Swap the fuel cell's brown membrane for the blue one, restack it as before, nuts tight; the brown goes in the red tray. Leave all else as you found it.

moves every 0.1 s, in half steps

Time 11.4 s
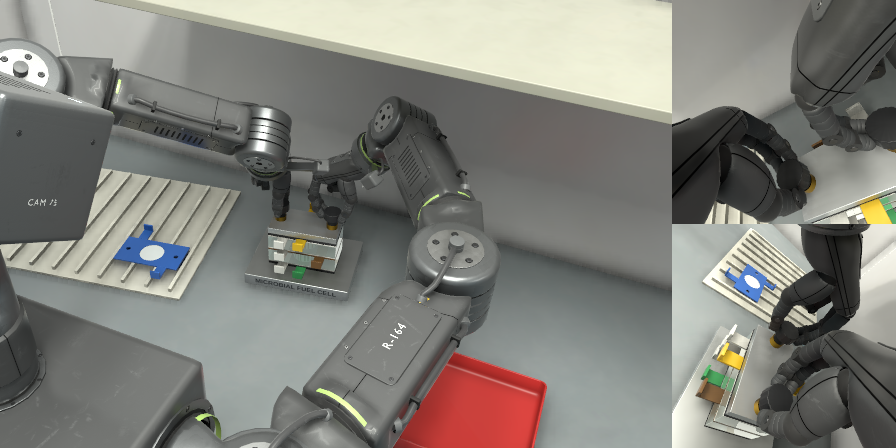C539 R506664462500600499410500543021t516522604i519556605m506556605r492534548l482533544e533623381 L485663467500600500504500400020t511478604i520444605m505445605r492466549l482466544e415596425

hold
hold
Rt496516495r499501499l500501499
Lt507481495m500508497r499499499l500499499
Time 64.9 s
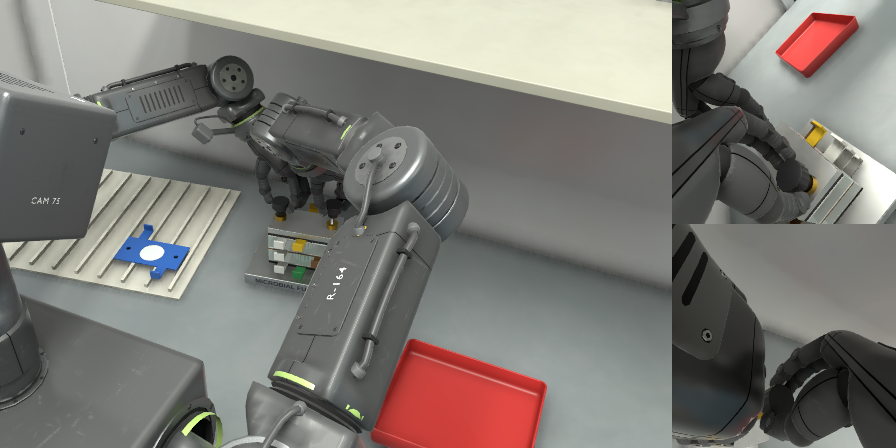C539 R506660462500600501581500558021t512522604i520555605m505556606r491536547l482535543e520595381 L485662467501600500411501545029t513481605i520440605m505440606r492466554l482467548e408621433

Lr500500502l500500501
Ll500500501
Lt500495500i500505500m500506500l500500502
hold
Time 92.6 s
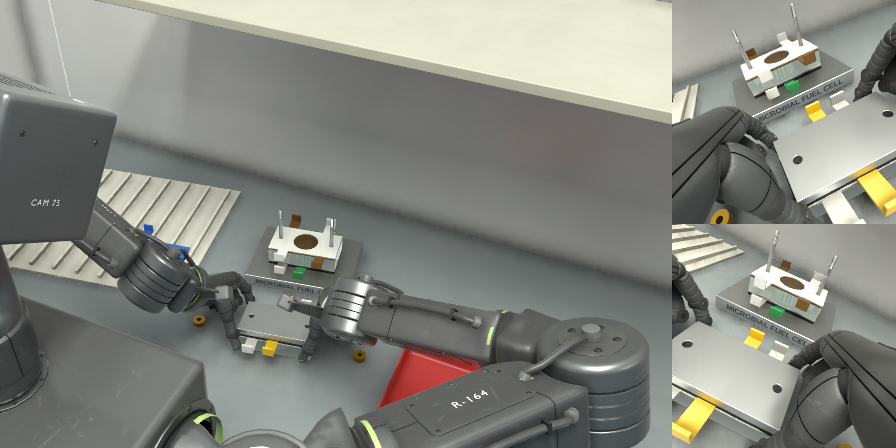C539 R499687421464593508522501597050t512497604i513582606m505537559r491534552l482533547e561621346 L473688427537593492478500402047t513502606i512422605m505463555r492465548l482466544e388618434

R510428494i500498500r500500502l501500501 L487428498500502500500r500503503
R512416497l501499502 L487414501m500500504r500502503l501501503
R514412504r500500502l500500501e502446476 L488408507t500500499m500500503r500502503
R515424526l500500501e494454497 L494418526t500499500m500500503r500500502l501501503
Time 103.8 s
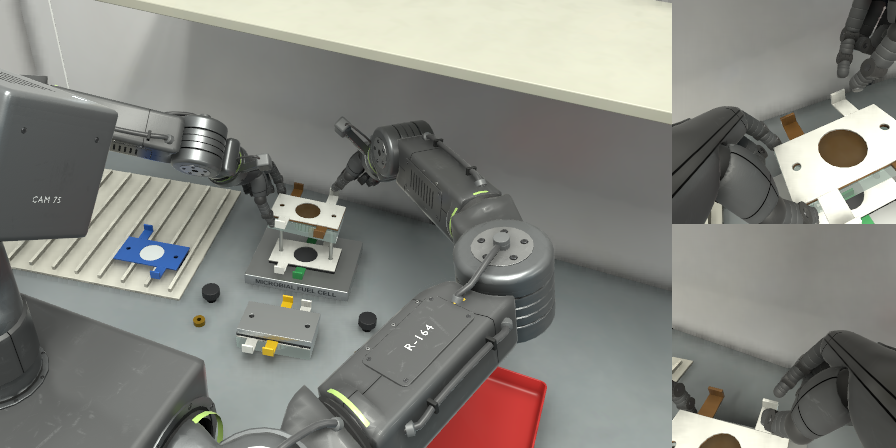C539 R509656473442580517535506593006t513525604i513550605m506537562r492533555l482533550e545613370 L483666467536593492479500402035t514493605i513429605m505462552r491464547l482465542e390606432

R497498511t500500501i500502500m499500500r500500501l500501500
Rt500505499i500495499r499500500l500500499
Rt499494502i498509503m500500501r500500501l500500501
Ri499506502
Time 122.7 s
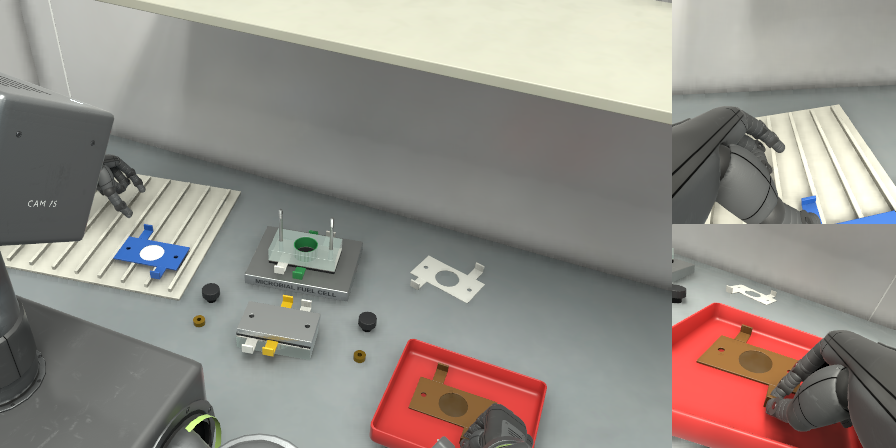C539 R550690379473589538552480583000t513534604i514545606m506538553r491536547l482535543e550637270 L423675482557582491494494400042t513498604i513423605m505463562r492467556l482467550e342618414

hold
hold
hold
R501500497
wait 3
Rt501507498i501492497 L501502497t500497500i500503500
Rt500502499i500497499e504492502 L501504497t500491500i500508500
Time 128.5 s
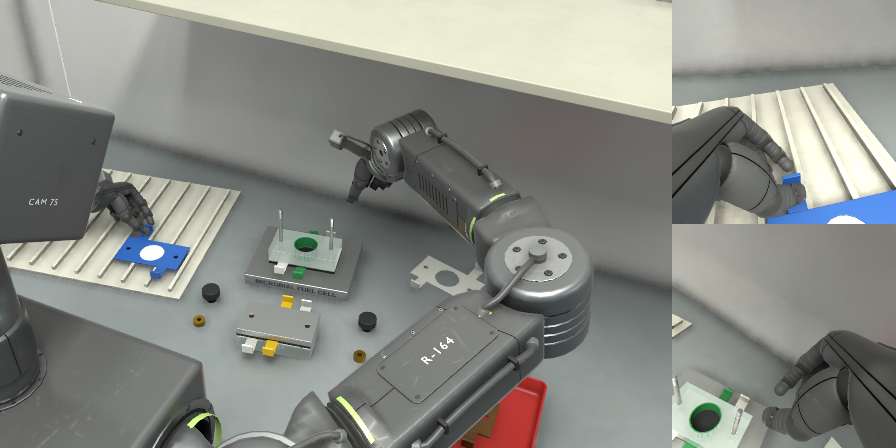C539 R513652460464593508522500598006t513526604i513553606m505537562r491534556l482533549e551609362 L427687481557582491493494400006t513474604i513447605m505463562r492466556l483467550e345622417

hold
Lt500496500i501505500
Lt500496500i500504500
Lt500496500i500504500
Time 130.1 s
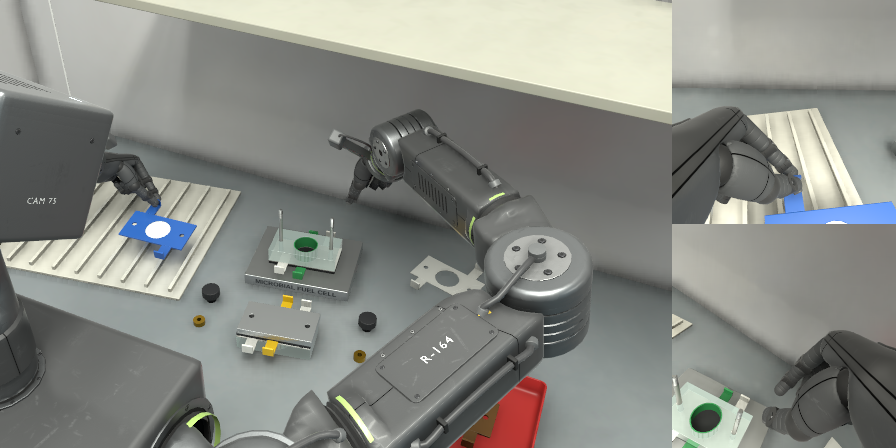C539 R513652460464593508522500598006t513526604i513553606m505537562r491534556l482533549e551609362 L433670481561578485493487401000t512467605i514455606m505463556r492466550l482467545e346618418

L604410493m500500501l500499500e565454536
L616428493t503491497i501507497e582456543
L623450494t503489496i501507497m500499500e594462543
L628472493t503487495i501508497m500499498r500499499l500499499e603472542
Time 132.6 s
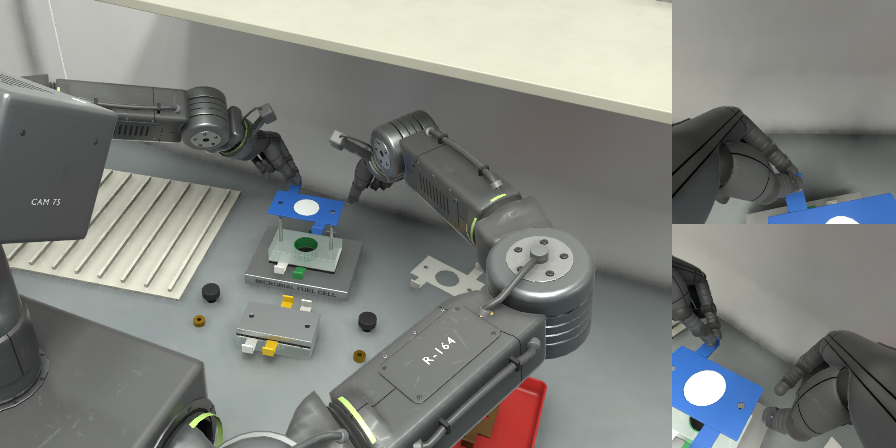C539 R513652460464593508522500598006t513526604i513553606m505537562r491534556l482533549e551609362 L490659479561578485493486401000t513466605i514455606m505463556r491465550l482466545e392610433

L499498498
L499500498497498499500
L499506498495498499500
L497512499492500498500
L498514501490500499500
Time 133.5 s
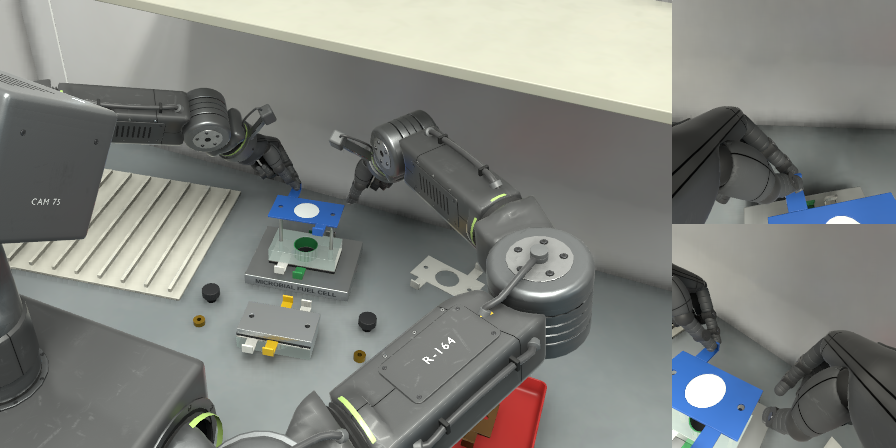C539 R513652460464593508522500598006t513526604i513553606m505537562r491534556l482533549e551609362 L490662479561576480493481402000t513466605i514455606m505463556r491465550l482466545e393612433

hold
L499502498
L497504499
L497508499503500501500
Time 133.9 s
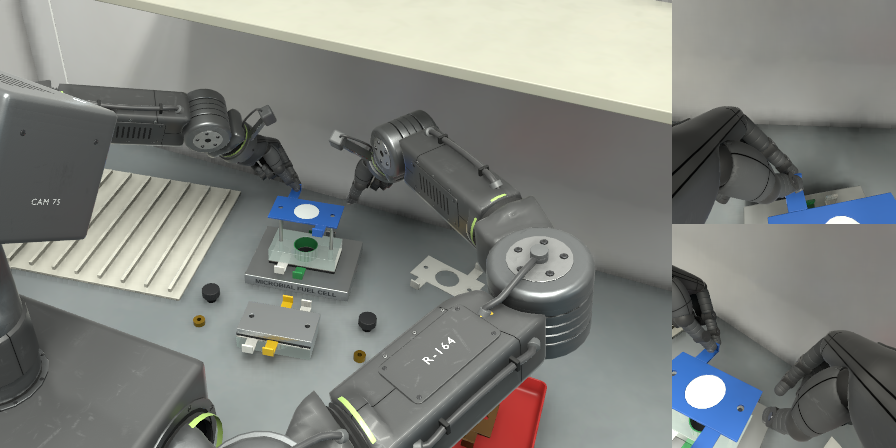C539 R513652460464593508522500598006t513526604i513553606m505537562r491534556l482533549e551609362 L490662479561576480493481402000t513466605i514455606m505463556r491465550l482466545e393612433

L499508498
L499508498
L499508498
hold
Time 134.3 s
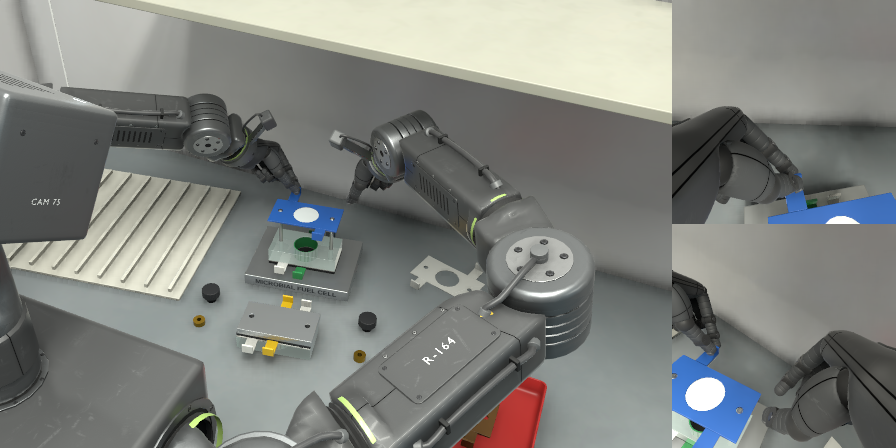C539 R513652460464593508522500598006t513526604i513553606m505537562r491534556l482533549e551609362 L490664479561577481493481402000t513466605i514455606m505463556r491465550l482466545e393613433

hold
hold
hold
R517502497499504503500 L500506496
R538508499500510504500 L500514496499502498500
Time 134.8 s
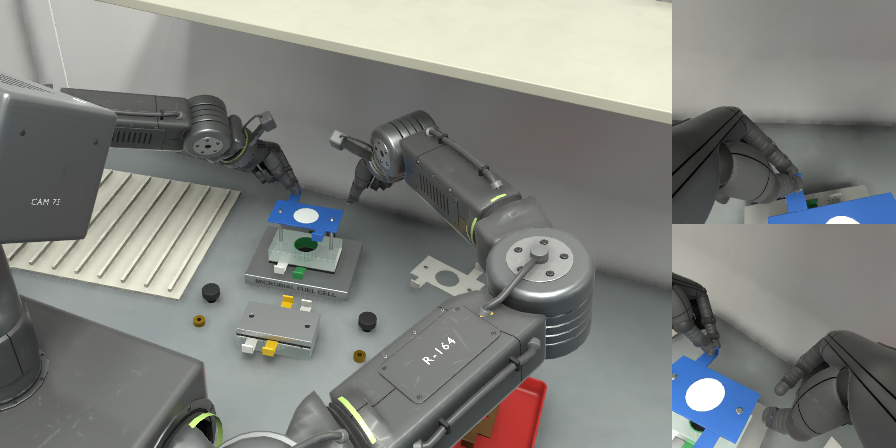C539 R514652460463593508522500597006t513526604i513553606m505537562r491534556l482533549e551609362 L490664479561577481493482402000t513466605i514455606m505463556r491465550l482466545e393613433

R572518500502520508500 L500522496
R598526501504530511500 L499526498
R619530503504536514500e522524474 L499530498
R628532502504540514500 L499530498
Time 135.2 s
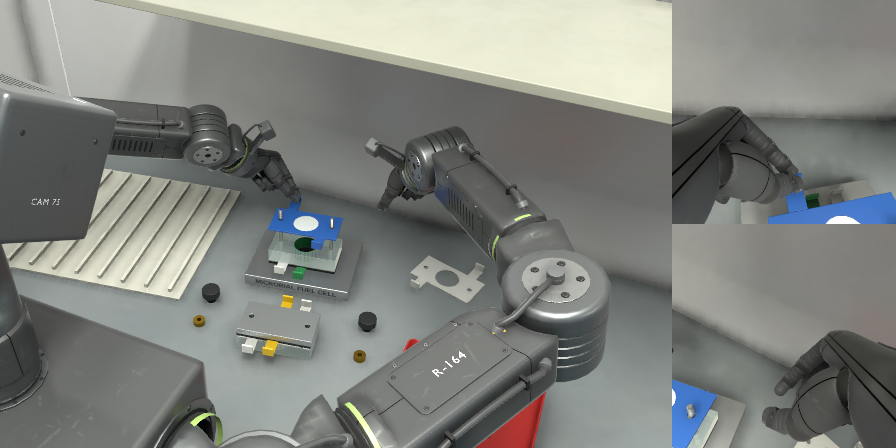C539 R528656461459590515536500593006t513526604i513553606m505537562r491534556l482533549e554613358 L490669479561576480492481402000t513466605i514455606m505463556r491465550l482466545e393616434

R633534502504540514500 L498530497e510510501
R633534502504540514500 L498532497
R633534502504540514500 L498530497
R630536501505540513500 L499528498
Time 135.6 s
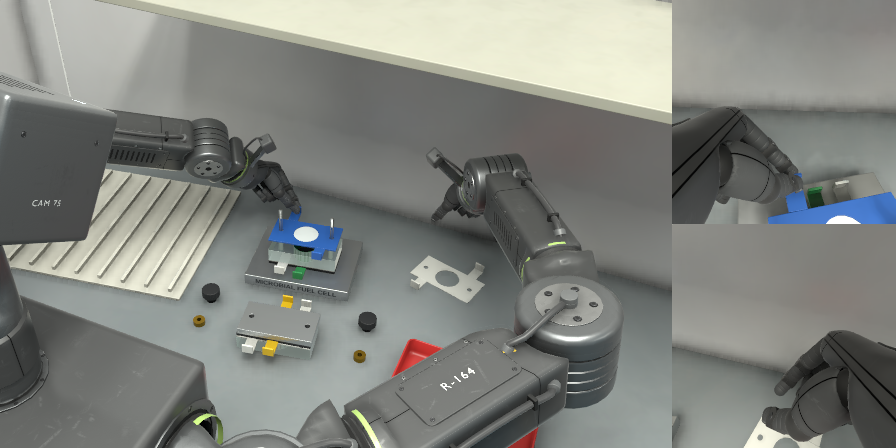C539 R551662462456586527557503582006t513526604i513553606m505537562r491534556l482533549e557618355 L490674479562576480492481402000t513466605i514455606m505463556r491465550l482466545e394617434

R614550501504536511500 L497524499
R593564502503530510500 L497518499
R563578501501522506500e490542522
R537586500502514503500e488542519
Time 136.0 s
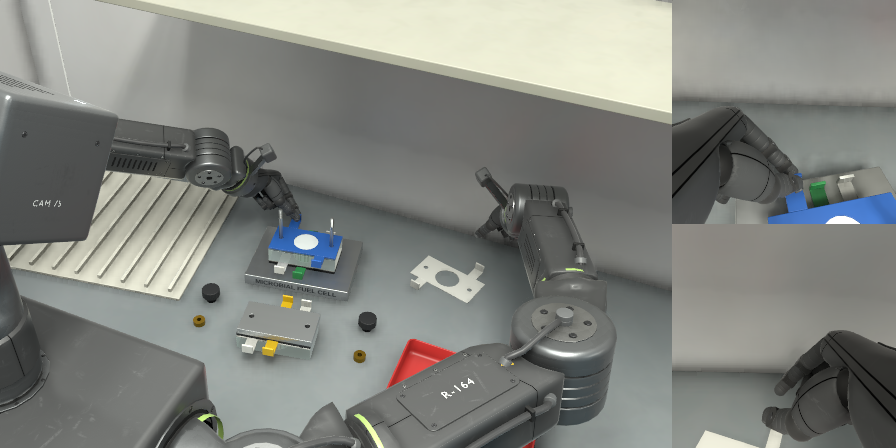C539 R568672463456582536570506571006t513526604i513553606m505537562r491534556l482533549e557625356 L490678479561576480492481402000t513466605i514455606m505463556r491465550l482466545e394619434

R515578498 L498500497
R505564497
R499540498
hold
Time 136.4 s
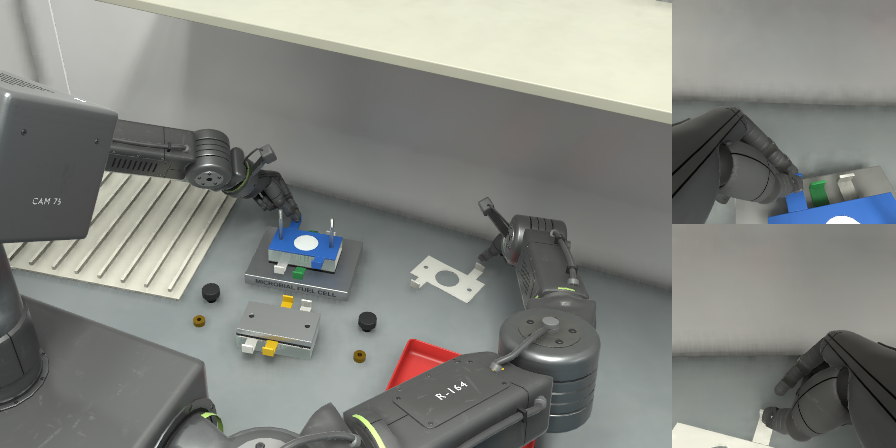C539 R570683463457582538572506569006t513526604i513553606m505537562r491534556l482533549e556631358 L490678479561576480492481402000t513466605i514455606m505463556r491465550l482466545e395619434

hold
hold
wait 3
R495496499
hold
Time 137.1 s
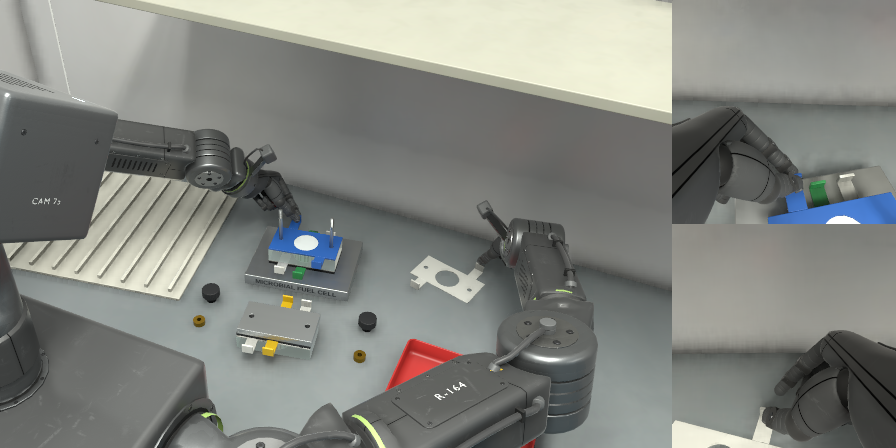C539 R570684463457582538572506569006t513526604i513553606m505537562r491534556l482533549e555631358 L490678479561576480492481402000t513466605i514455606m505463556r491465550l482466545e395619434

hold
hold
Lt501494498i500505498m500500501
Lt501498500i500502500m500500501
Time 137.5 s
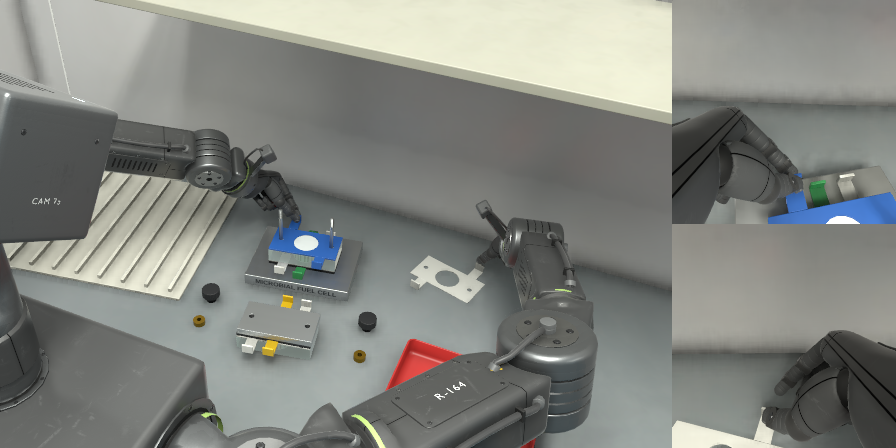C539 R570684463457582538572506569006t513526604i513553606m505537562r491534556l482533549e555631358 L490678479561576480492481402000t513467605i514455606m505463557r491465550l482466545e395619434

Lt500501500i500499500m500500499
L496496498t500501500i500498501m500500499
L487486501t500501499i500497500
L475472501501500502500t501502499i500496500
L464454493507504508500t500505500i499494500m500500501r500500501l500500501
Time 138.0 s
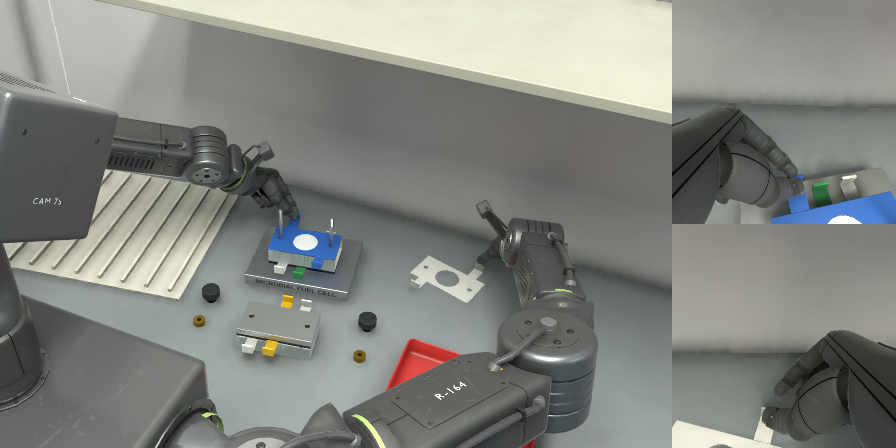C539 R570684463457582538572506569006t513526604i513553606m505537562r491534556l482533549e555631358 L489676479561577480492481402000t513469605i514453606m505463556r491465550l482466545e393618434

L454440480513510515500t500508500i499492500m500500504r500500502
L446430462522516526500t500506500m500500502
L444424447528520532500t500503499i499497499m500500502l501500501e457426481
L453422442529522534500m500500502r500500502l501500501
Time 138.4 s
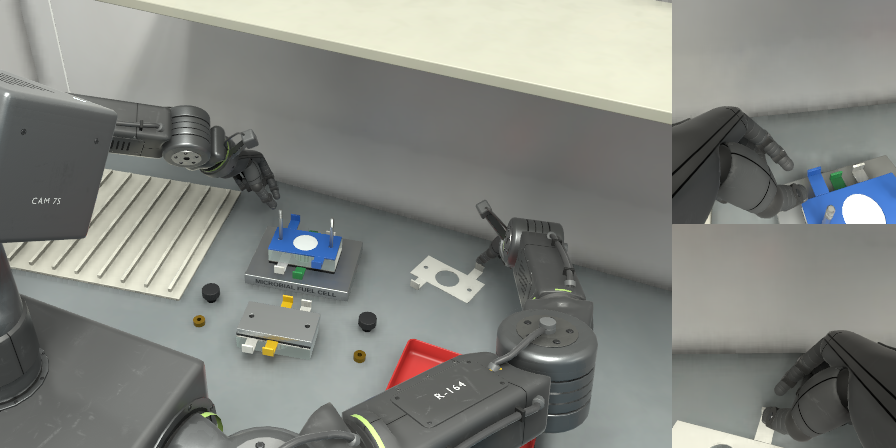C539 R570684463457582538572506569006t513526604i513553606m505537562r491534556l482533549e555631358 L480666475550585485487491401008t513475605i513446606m505463559r491465552l481467547e385609432

L467424447524520530500
L488432463516514521500m500500502l500500501
L506444478m500500502r500500502l500500501
L512462489l500500501
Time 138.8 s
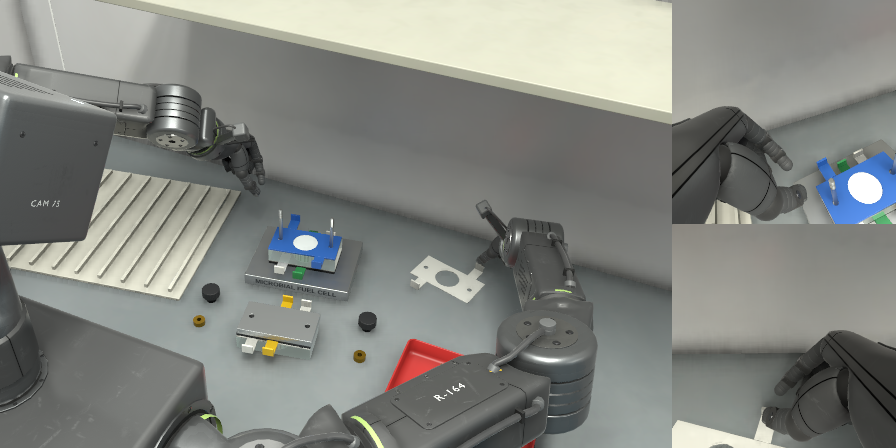C539 R570684463457582538572506569006t513526604i513553606m505537562r491534556l482533549e555631358 L476654468537592492479500402008t513475604i513446605m505464561r491465554l482467548e382600429

Ll500500501
Lr500501501l500500501
hold
Ll501500501
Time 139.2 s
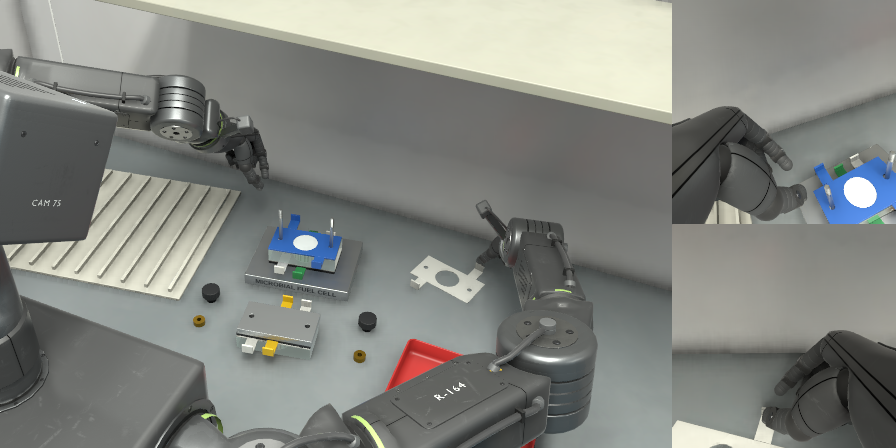C539 R570684463457582538572506569006t513526604i513553606m505537562r491534556l482533549e555631358 L478652468537593492478500402008t513475604i513446605m505464562r491466555l482467549e383599429

hold
R497506499
R494520501500502500500
R493532504500504500500
R491536505
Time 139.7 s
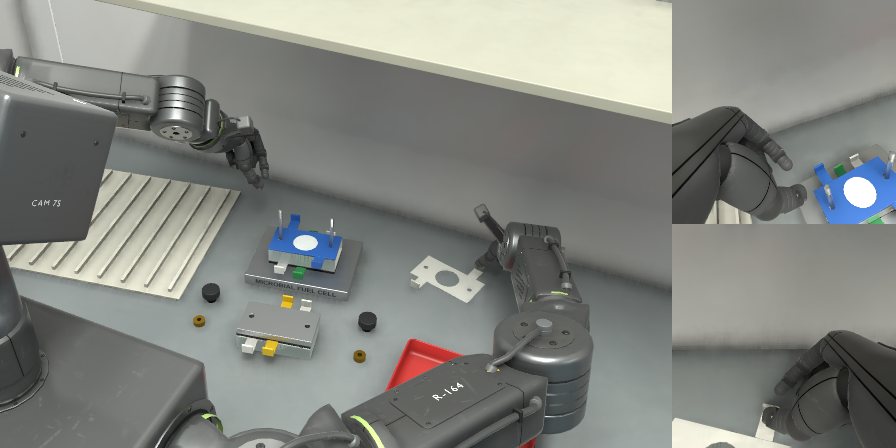C539 R570687464457582538573506568006t513526604i513553606m505537562r491534556l482533549e555632359 L478652468537593492478500402008t513475604i513446605m505464562r491466556l482467550e383599429

R492528502
R493516500
hold
hold
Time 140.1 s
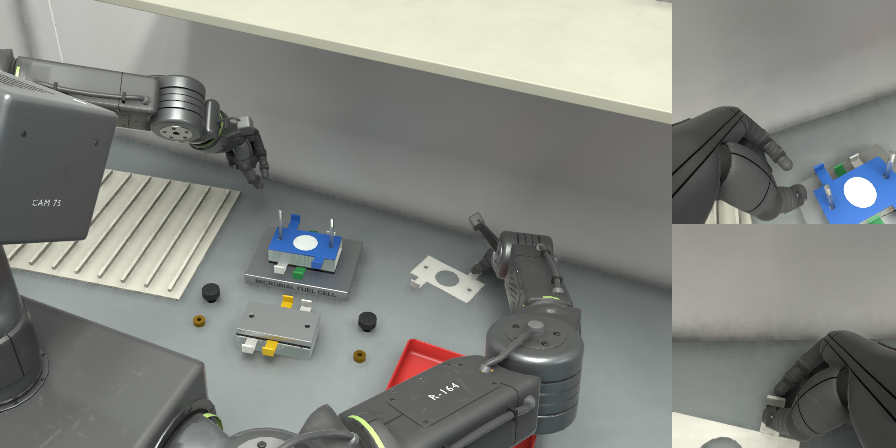C539 R569691464458582539574506567006t513526604i513553606m505537562r491534556l482533549e554634360 L478652468537593491478500402008t513475604i513446605m505464562r491466556l482467550e383599429

hold
Rt500502500i501495500
Rt500505500i501493500
hold
Rt500505500i501493499
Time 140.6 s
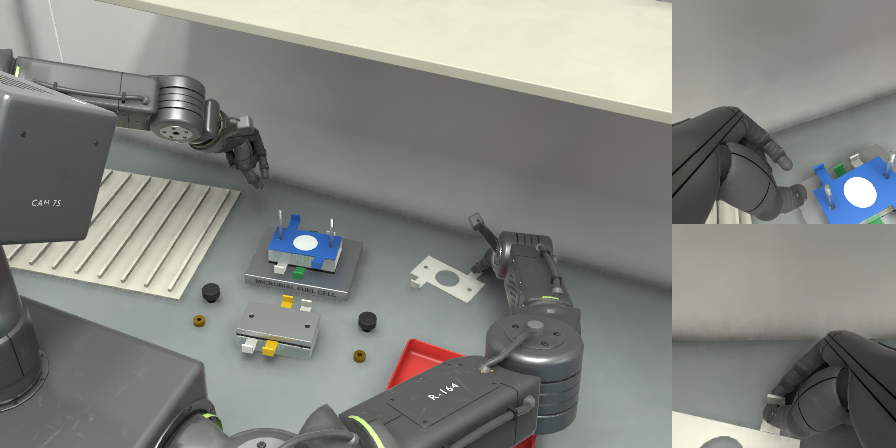C539 R569691464458582539574506567000t513530604i514548606m505537562r491534556l482533549e554634360 L478652468537593492478500402008t513475604i513446605m505464562r491466556l482467550e383599429

Rt500504500i501494499
Rt499504500
Rt500501499i500498499
Rt500506498i501494498r500500499
Rt501510496i502489496m500500497r500500497l500500498
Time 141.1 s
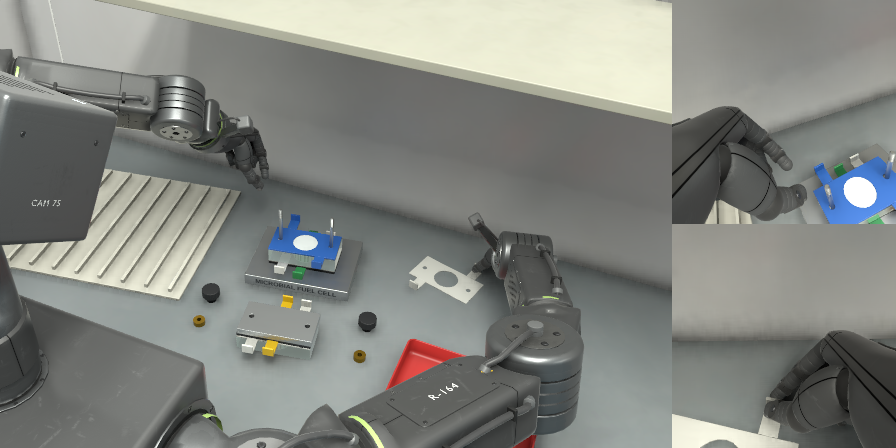C539 R569691464458582539574506567000t513532605i514545606m505537562r491534556l482533549e554634360 L478652468537593492478500402008t513475604i513446605m505464562r491466556l482467550e383599429

Rt501511496i502489496
R499496498t500509497i501491496
R498482497500500504500t500505499i500494498m500500497r500500498l501500498
R496466498499500510500t500504499i500495498r500500498
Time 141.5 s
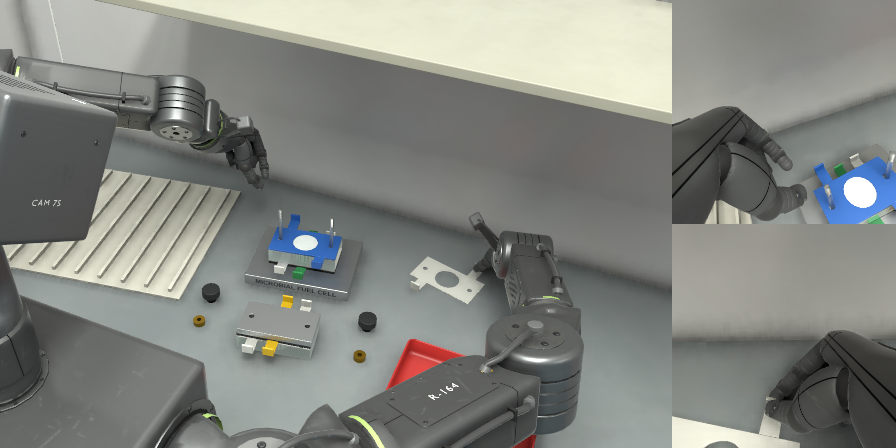C539 R569690464457582539574507567000t513533604i514544605m505537559r492534553l482533547e554634360 L478652468537593491478500402008t513475604i513446605m505464562r491466556l482467550e383599429

R490444499499496514500
R482428501497490515500r500501499l500501499
R464416509497478511500t501505498r500501499
R444412519497466506500e480476530
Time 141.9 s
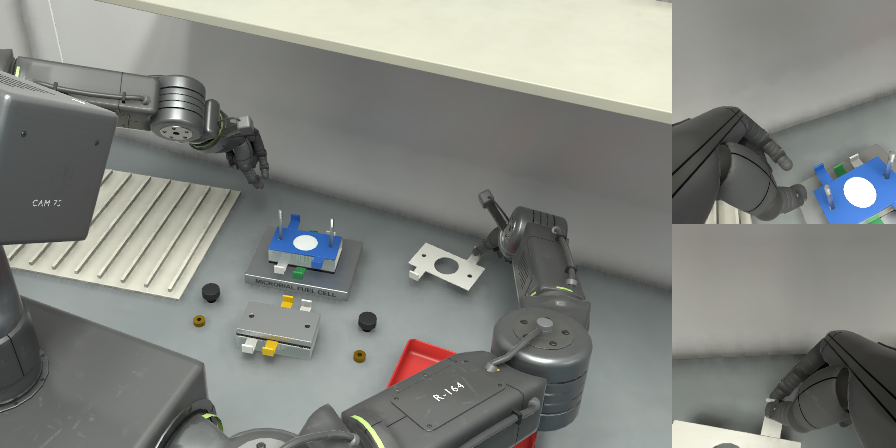C539 R567680465449579535569513571000t512532605i514544605m505537557r492534551l482534546e554632360 L478652468537593492478500402008t513475604i513446605m505464562r491466556l482467550e383599429

R427406526499456503500e470474540
R419404528501452502500e463468551
R409410527501454502500
R401420525500458500500
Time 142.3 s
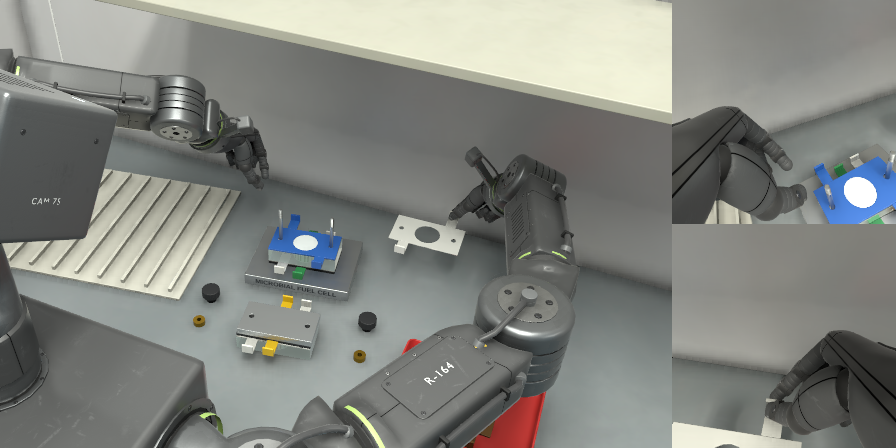C539 R554665469441578521549514586000t512532604i514544605m505537557r492534551l482534546e549626367 L478652468537593491478500402008t513475604i513446605m505464562r491466556l482467550e383599429

R392440521500470500500t502506499i500496499
R384460516500480500500
R380480512
R378492508t502506498i501494498
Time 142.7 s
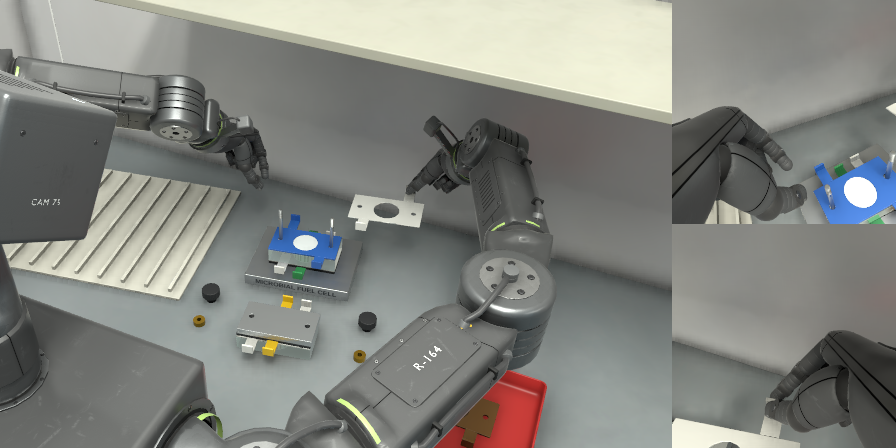C539 R535657472439578512536514592000t513532605i514544606m505537557r492534551l482534546e546623370 L478652468537593491478500402008t513475604i513446605m505464562r491466556l482467550e383599429

R378498508t502507497i501493497m500500499r500501499e486484512
R379498507t502508497i502492497m500500498l500500499e482482517
R390500506t502507498i501494498r500501498e479484519
R405502504t501505499i500496499r500500499e477486520
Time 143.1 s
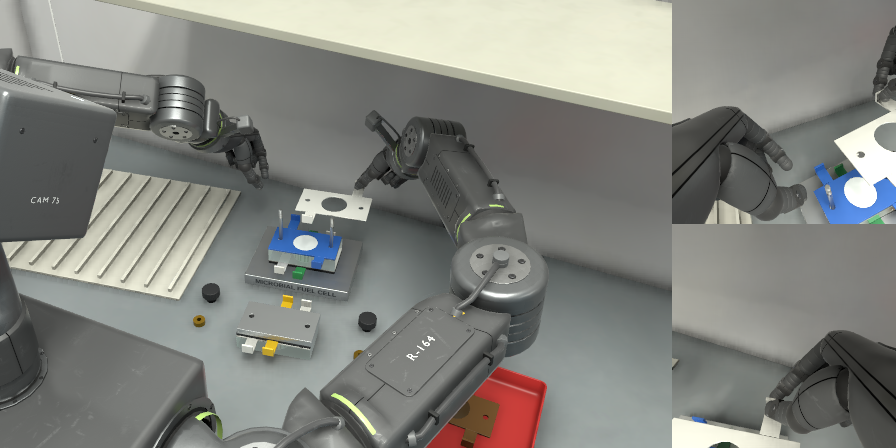C539 R515657474439578511536514592000t513532604i514544606m505537555r492535550l482534545e544620372 L478652468537593492478500402008t513475604i513446605m505464562r491466556l482467550e383598429

R432508502m500500501
R459512501i501495498r500500501l500500501
R480510498
hold
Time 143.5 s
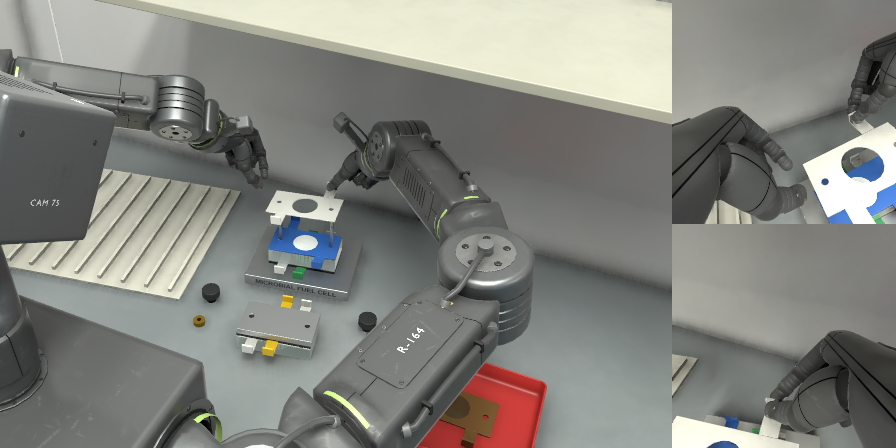C539 R506659475439578511536515592000t513532605i514544605m505537556r492535550l482534545e542619374 L477652468537593491478500402008t513475604i513446605m505464562r491466556l482467550e383599429

hold
hold
R499498498
hold
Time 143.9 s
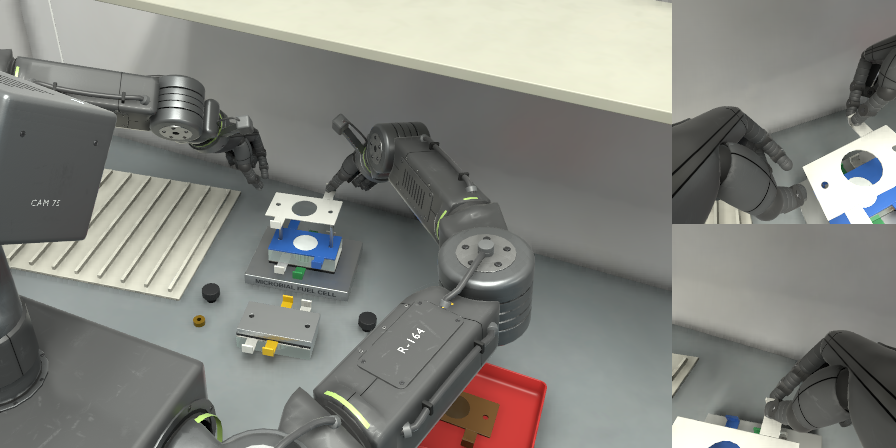C539 R506659475439578511536515592000t513532605i514544605m505537556r492535550l482534546e542619374 L478652468537593491478500402008t513475604i513446605m505464562r491466556l482467550e383599429

R500502500498498501500
R501506502496498500500
R502510503494496501500
R502512503492496502500
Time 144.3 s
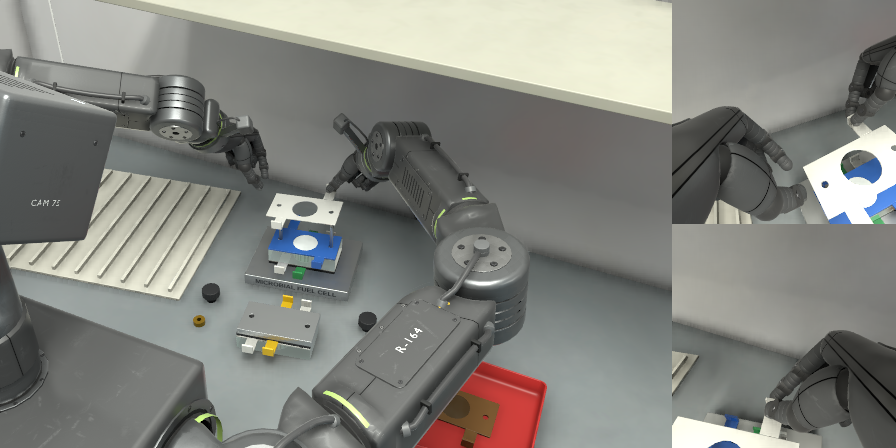C539 R506660475438578509534517592000t513532605i514544605m505537556r492535550l482534546e541620375 L478652468537593492478500402008t513475604i513446605m505464562r491466556l482467550e383599429

R502510503492496502500
hold
hold
hold
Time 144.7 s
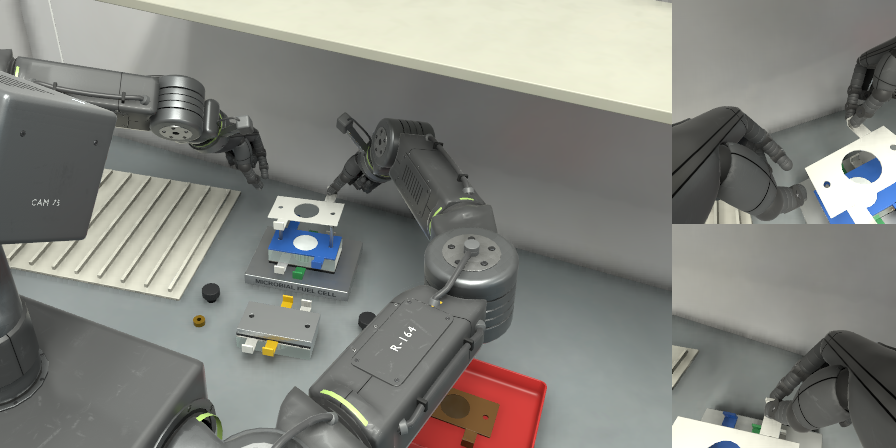C539 R507661476437578505533520592000t513532605i514544605m505537556r492535550l482534546e539621377 L478652468537593491478500402008t513475604i513446605m505464562r491466556l482467550e383599429

hold
hold
hold
R501500497
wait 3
R498500497
R498502497
R498504497501502502500
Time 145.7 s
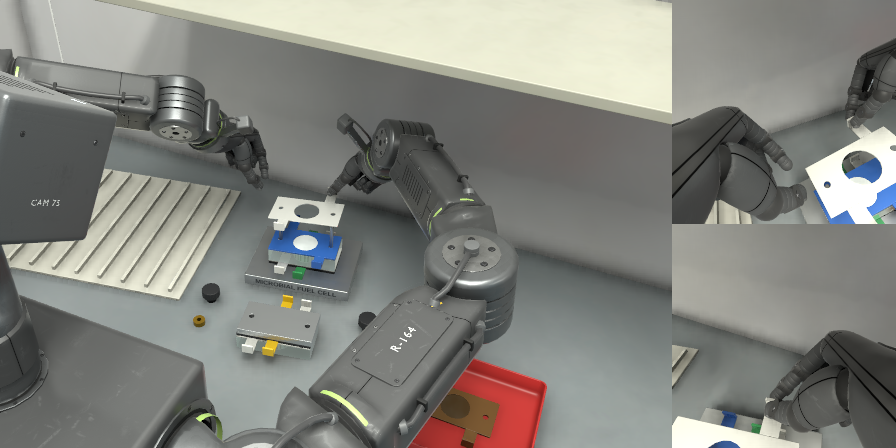C539 R507662476437578505533520592000t513532605i514544605m505537556r492535550l482534546e539621377 L477652468537593491478500402008t513475604i513446605m505464562r491466556l482467550e383599429

R500506496502502503500
R500506496501500506500
R500506496501500506500
R501504497501500506500
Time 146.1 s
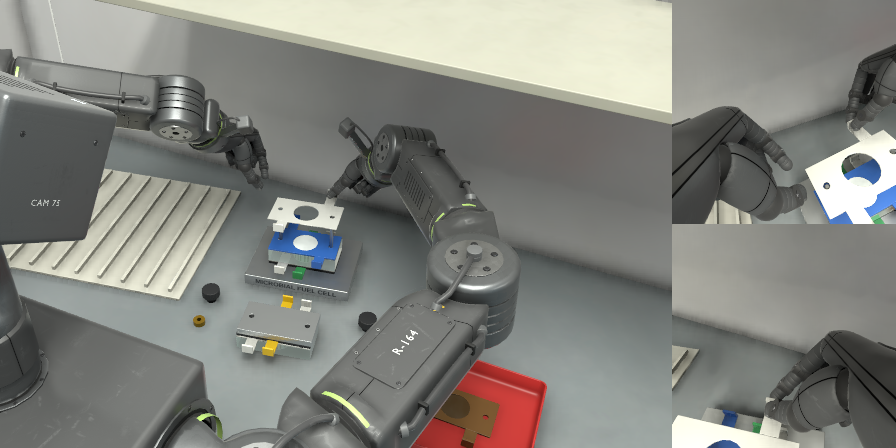C539 R507663476435576506532520592000t513532605i514544605m505537556r492535550l482534546e539623376 L478652468537593491478500402008t513475604i513446605m505464562r491466556l482467550e383599429

R501504497501500506500
hold
R501502497502500503500
R501500497501500502500
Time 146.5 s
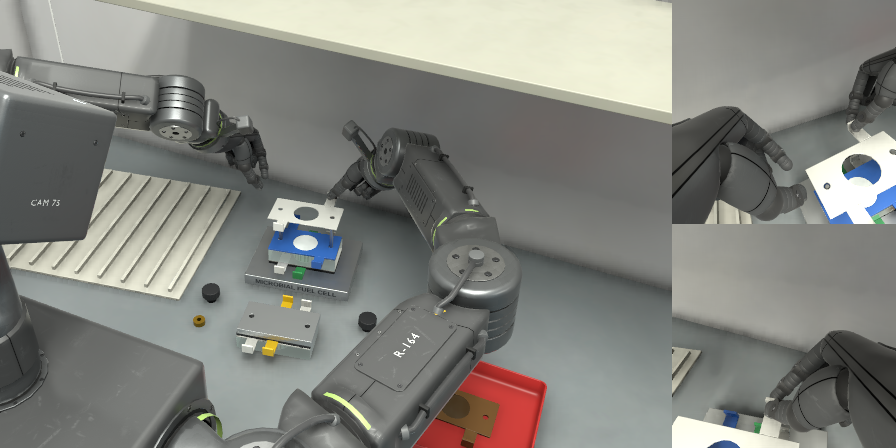C539 R507664476433574506532521592000t513532605i514544605m505537556r492535550l482534546e540624376 L477652468537593491478500402008t513475604i513446605m505464562r491466556l482467550e383599429

hold
hold
hold
R498498497t501503499i500498499 L507510496t500507500i500493500
Rt501500500i500500501 L515520494t500509500i500491500
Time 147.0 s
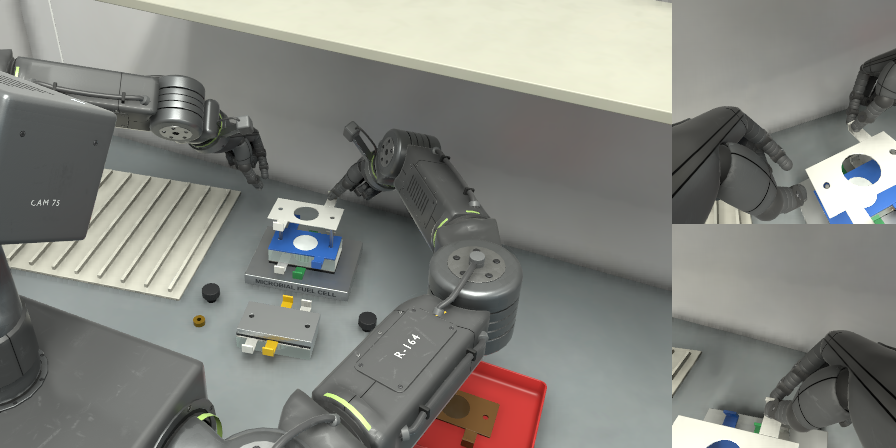C539 R507664476433574507532521592000t513532605i514544605m505537556r492535550l482534546e540624376 L478652468537593492478500402009t513476604i513445605m505464562r491466556l482467550e384599429

Rt500499500i500501500 L521530492
R501496497t500498500i500501500 L526534492e532510507
R505486497t500497500i500502500 L526534492
R510476494501500497500t500497500i500503500 L521532492
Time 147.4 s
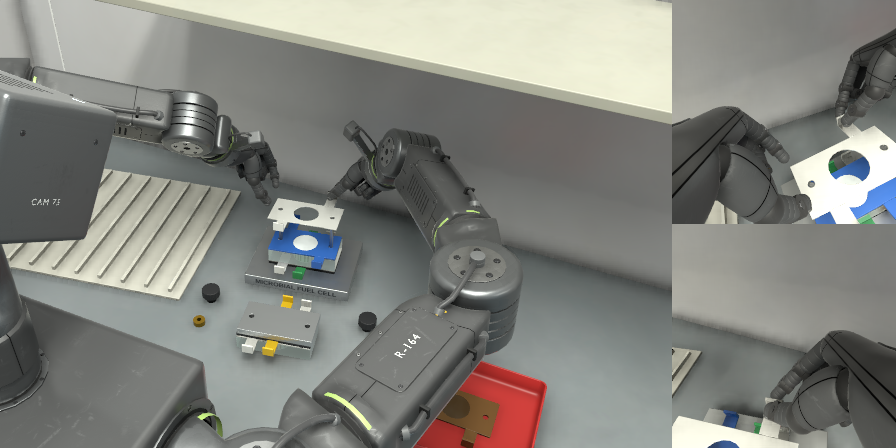C539 R507663476433574507532521592000t513530605i514546606m505537556r492535550l482534546e540624376 L482658467537593491478499402021t513484604i513437605m505464562r491466556l482467550e388601430

R512470484502496492500t500492500i499509500m500500502r500500502l500500501 L515520494
R507470473504492484500t500488500i499514500m500499503l501499502
R497476458508488470500t500488500i499514500m500499504r500500503l500499503
R487484445512484461500m500499503
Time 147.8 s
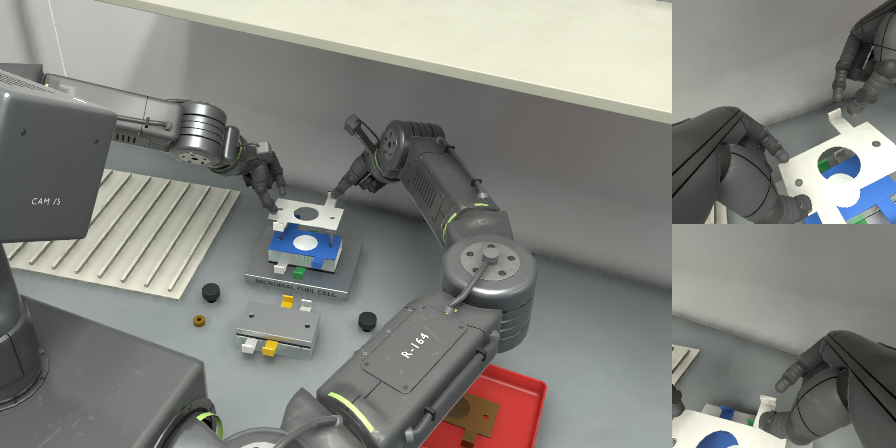C539 R509659472439579506530516594015t513520605i513558606m505536559r492535552l482533547e543620373 L484661467537593491478500402021t513484604i513437605m505464562r491466556l482467550e390602431

R481492439513482455500m500500502l500499502e527448463
R481498439512480456500m500500502r500500501l500500501
R485506453509484467500l501500501
R489516469506490478500
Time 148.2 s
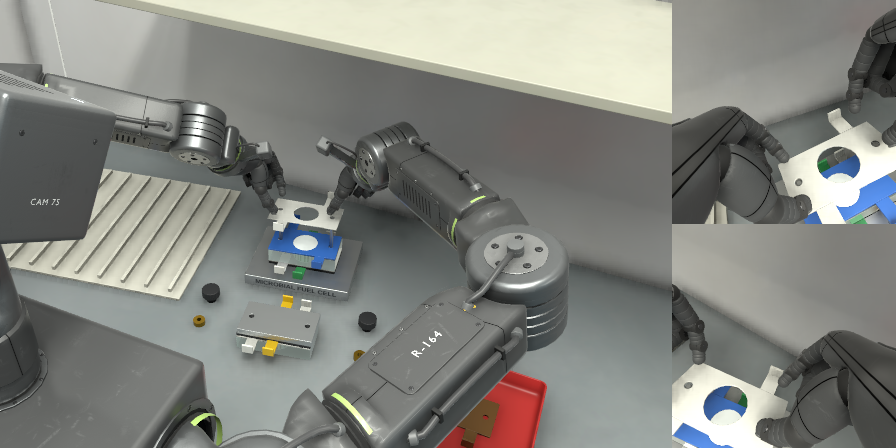C539 R507659463459591507523502597021t513516605i513563606m505536562r492535554l482533549e548612367 L484661466537593491478500402021t513484604i513437605m505464562r491466556l482467550e390602431

R494514485r500499501 L499500498
hold
R498502497
Rr500499501
hold
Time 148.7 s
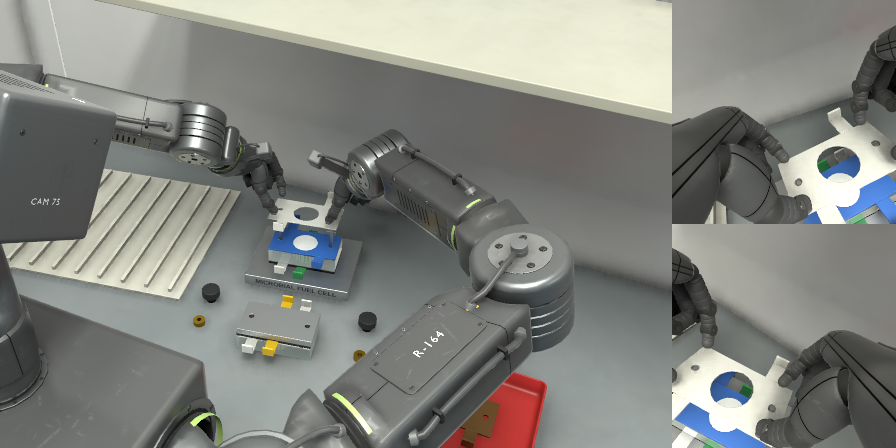C539 R506661462463593508521500598021t513516605i513563606m505536562r492534555l482533550e548612366 L484661466537593491478500402021t513484604i513437605m505464562r491466556l482467550e390602431

hold
R499508498 L499508498
R498516497 L499520498
R498522497 L499528498
R500520496 L499528498
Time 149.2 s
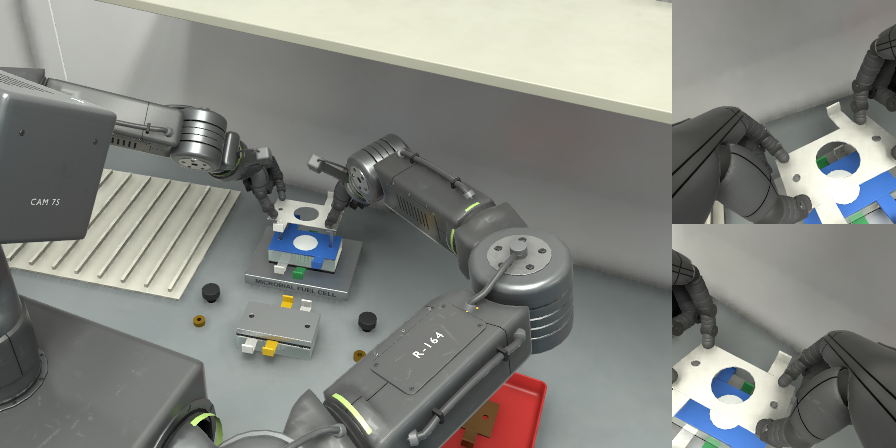C539 R506663461463593508521500598021t513516605i513563606m505536562r492534556l482533550e548613366 L484663466537593492478500402021t513484604i513437605m505464562r491466556l482467550e390603431

R501514497
L499516498t499500501
hold
R497500499
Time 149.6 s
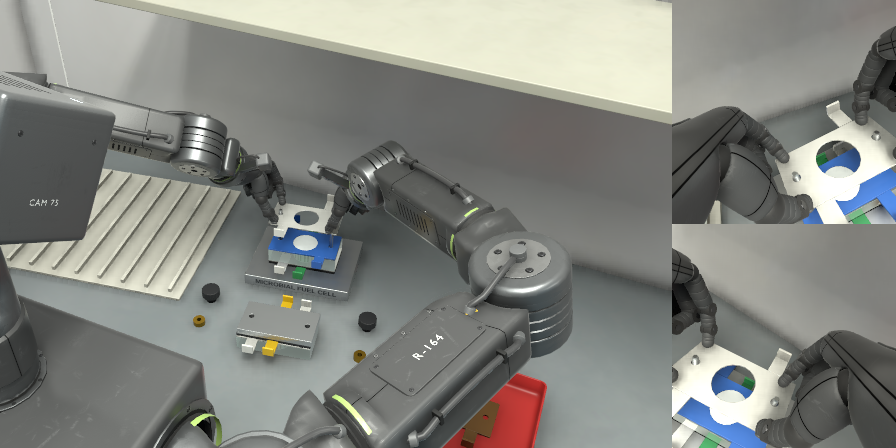C539 R506665461463593508521500598021t513516605i513563606m505536562r492534556l482533550e548614367 L484665466537592492478500402021t514484605i513437605m505464562r491466556l482467550e390605432

Lt498500500
hold
R499504498 L499508498
R499512498 L499518498t498501500
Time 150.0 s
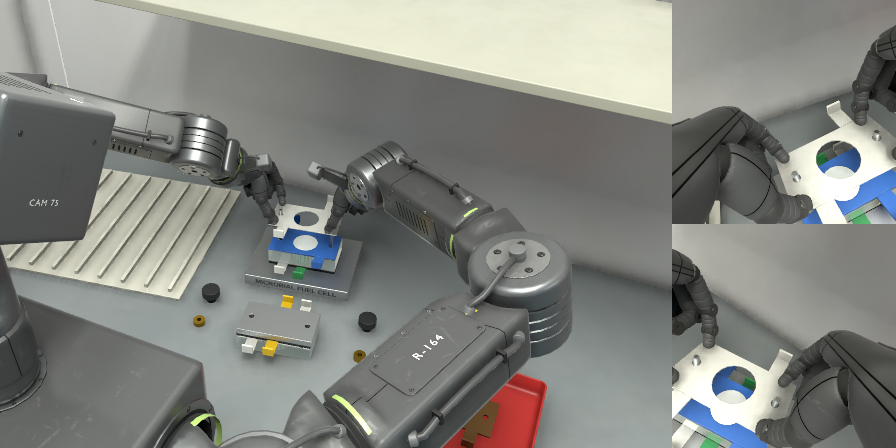C539 R506665461463593508521500598021t513516605i513563606m505536562r492534556l482533550e548614367 L484666466537592492478500402021t513484605i513437605m505464562r491466556l482467550e390605432

R499516498 L499522498
R499512498 Li499499501
R499506498 Lt497501500
Lt499500500
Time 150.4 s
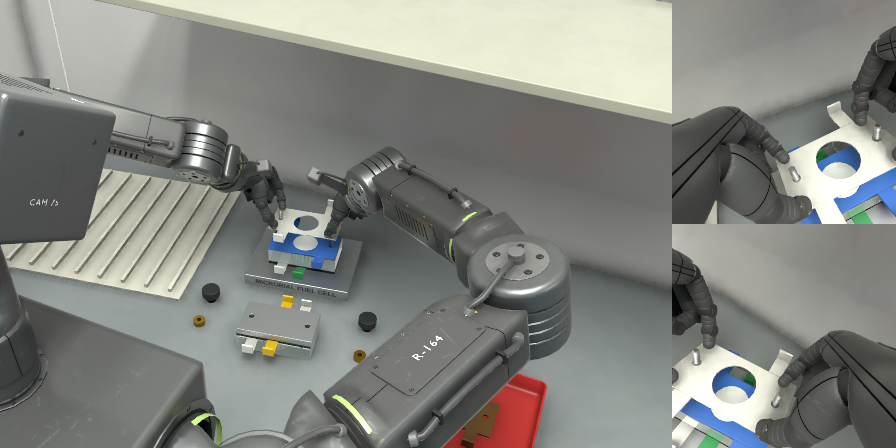C539 R506667461463593508521500598021t513516605i513563606m505536562r492534556l482533550e548615367 L484668466537592492478500402021t512485605i512437606m505464562r491466556l482467550e391606432

Li500499500
hold
hold
Li500499500
R500500500
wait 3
